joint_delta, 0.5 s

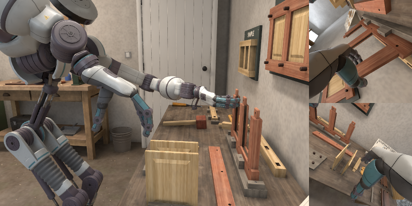R joints 40 133 -34 132 80 -17 46, 512 -489 271, 0 0 -100, 100 0 0, 119, tips 21 -14 152, 30 130 154, 6 130 155. L joints 82 46 -66 105 -14 -19 -13, 888 90 226, 100 4 0, -4 100 4, 67, tips 21 -14 153, 34 -101 154, 9 -101 155. Torso joints 413. Base. Camera 709 -1045 466, -18 96 -22, 98 18 -2

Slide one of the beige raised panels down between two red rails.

R500500499500500500500500 L497523491562515457494499t500499500i500501500m500501500 B500500500
